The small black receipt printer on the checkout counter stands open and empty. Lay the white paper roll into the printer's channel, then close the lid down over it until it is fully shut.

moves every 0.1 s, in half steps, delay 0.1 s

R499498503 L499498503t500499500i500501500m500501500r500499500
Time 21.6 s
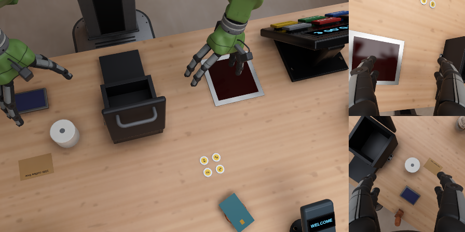C570 R436663321524595480439499421126t518426647i518574647m482574647r482426647e412647397 L542685350488594469410477463126t518574647i518426647m482426647r482574647e522661433

R490498502500502500500 Lt500494500i500506500m500506500r500494500
R476498499500504500500 Lt500488500i500512500m500512500r500488500
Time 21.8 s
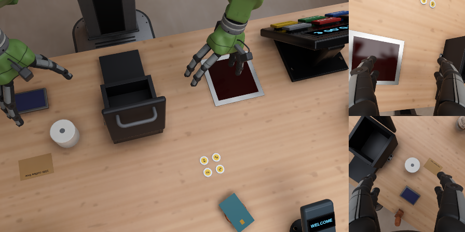C570 R435663321524595480439499421126t518426647i518574647m482574647r482426647e412647397 L542685350488594469410477462126t518573647i518427647m482427647r482573647e522661433

R453498496500510500500 L494494500497500499500t500489500i500512500m500512500r500488500
R427498491500514500500 L482490499497500497500t500491500i500511500m500511500r500489500
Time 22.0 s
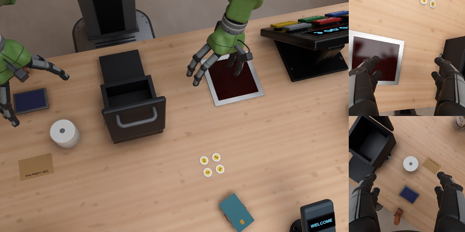C570 R432663320524595479437499422126t518426647i518574647m482574647r482426647e411647397 L542685350488594469410477462114t518565647i518435647m482435647r482565647e522661433

R407498491500518500500 L460484493494500496500t500494500i500510500m500510500r500490500
R399498492500520500500 L438476487489502494500t500495500i500504500m500504500r500496500
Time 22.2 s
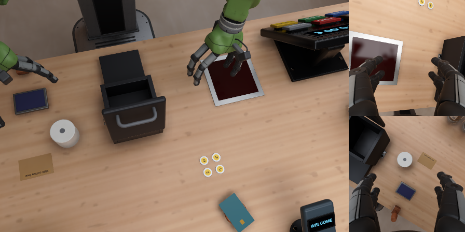C570 R424663319523595478433499426126t518426647i518574647m482574647r482426647e408647397 L540684350490594467410477463102t518560647i518441647m482441647r482559647e521662434

R399498497500520500500 L420466484485502491500t500495500i500504500m500504500r500496500
R402498500500520500500 L405460481482502488500t500501500i500507500m500507500r500493500
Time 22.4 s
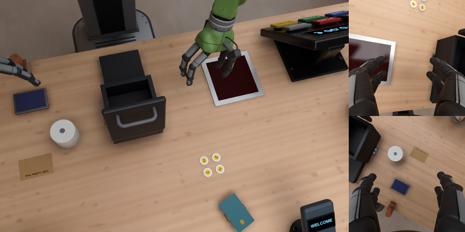C570 R414663318521595477427499431126t518426647i518574647m482574647r482426647e403647396 L533682348492593463409478464095t518556647i518445647m482445647r482555647e518663434

R420496501498516501500 L399458477480502489500t500489501i500525499m500525499r500475499
R445498503498512501500 L397458476480502489500t500499500i500500499m500500499r500500499
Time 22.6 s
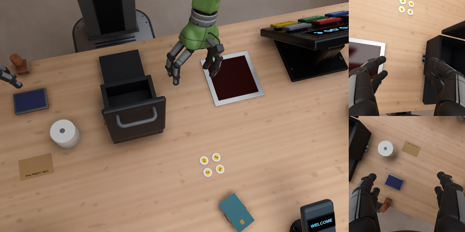C570 R404663318520595475423500436126t518426647i518574647m482574647r482426647e398647397 L523677345496590457408480466091t518556647i518449647m482449647r482551647e513664434

R471498503 L399458477480502489500t500499500i500494500m500494500r500506500
R491498504501504502500 L402458478480502489500t500503499
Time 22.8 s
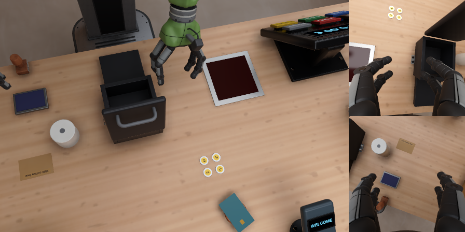C570 R399663318519595474421499439126t518426647i518574647m482574647r482426647e396648397 L512673342499587451407481468079t518551648i518456647m482456647r482544647e507665434

L400464479480502489500
L398470480478502490500
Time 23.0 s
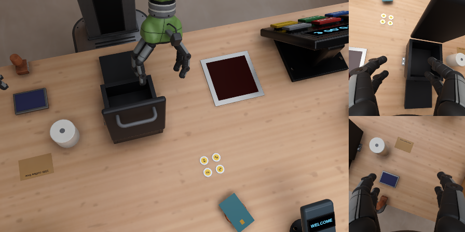C570 R398663317518595474420499440126t518426647i518574647m482574647r482426647e395648397 L502669340503584445406483470088t518553647i518448647m482448647r482552647e501665434

R502498504 L395482481478502490500
L394492486480502489500
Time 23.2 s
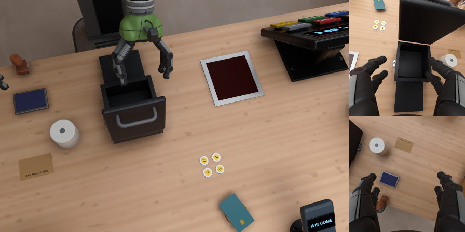C570 R398663317518595474420499440126t518426647i518574647m482574647r482426647e395647397 L491666337506579439405485472089t518553647i518448647m482448647r482552647e495665434

L391502487480502489500
L391510489479502487500
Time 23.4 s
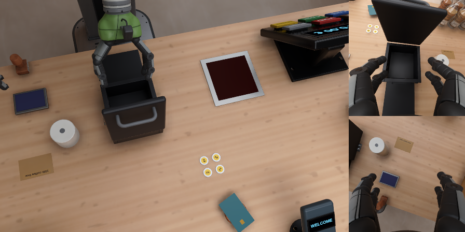C570 R398663317518595474420499440126t518426647i518574647m482574647r482426647e395648397 L480666335509575434405487473089t518553647i518448647m482448647r482552647e489666436

L391514489479502487500
L391514489478504490500
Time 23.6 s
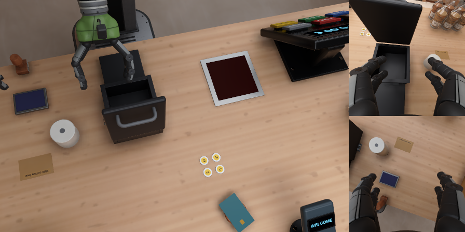C570 R398663317518595474420499440126t518426647i518574647m482574647r482426647e395647397 L469667333512569429404490474089t518553647i518448647m482448647r482552647e484667438

L391516489478504490500
L395518487478502490500
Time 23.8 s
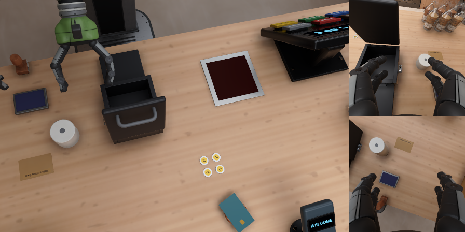C570 R398663317518595474420499440126t518426647i518574647m482574647r482426647e395647397 L457668332514563424403492476089t518553647i518448647m482448647r482552647e479667440

L411530485480502489500
L432546478480502489500
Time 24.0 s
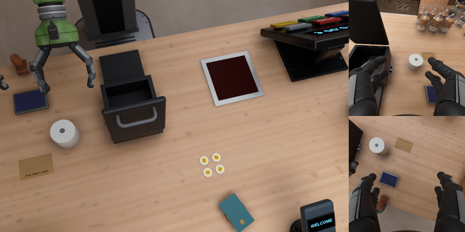C570 R398663317518595474420499440126t518426647i518574647m482574647r482426647e395647397 L446670330516557419403494477089t518553647i518448647m482448647r482552647e474666441

L458560477480502489500
L483564475483502490500
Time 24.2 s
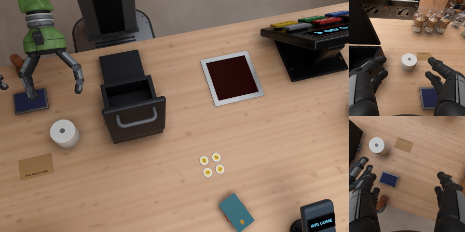C570 R398663317518595474420499440126t518426647i518574647m482574647r482426647e395647397 L440675327518551416403497478089t518553647i518448647m482448647r482552647e470666442

L500558478486502493500
L506542484490502496500
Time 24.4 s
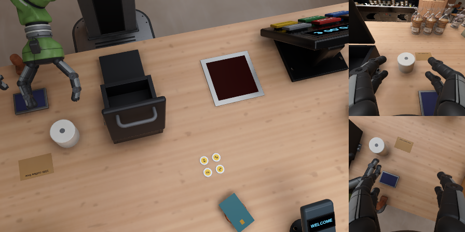C570 R398663317518595474420499440126t518426647i518574647m482574647r482426647e395648397 L438681325519547414402499478089t518553647i518448647m482448647r482552647e469666442

L508524492
hold
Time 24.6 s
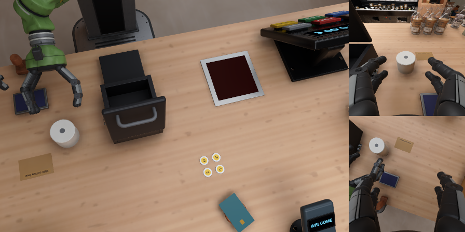C570 R398663317518595474420499440126t518426647i518574647m482574647r482426647e395647397 L438686323519542411402500479089t518553647i518448647m482448647r482552647e469666442

hold
hold
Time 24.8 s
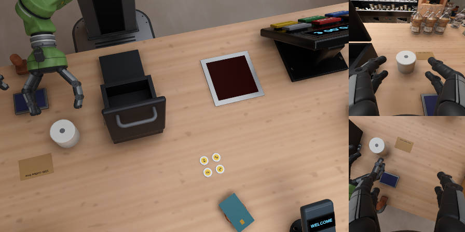C570 R398663317518595474420499440126t518426647i518574647m482574647r482426647e395647397 L438687322519542411402500479089t518553647i518448647m482448647r482552647e470666442

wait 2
R503494507 L506496504
hold
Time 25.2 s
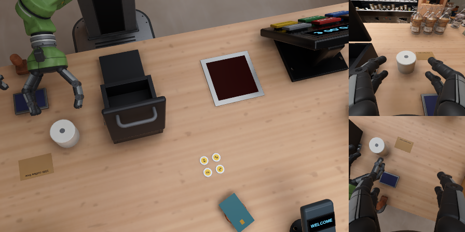C570 R398663317518595474420499440126t518426647i518574647m482574647r482426647e395647397 L439687322519542411402500479089t518553647i518448647m482448647r482552647e470666442

hold
hold
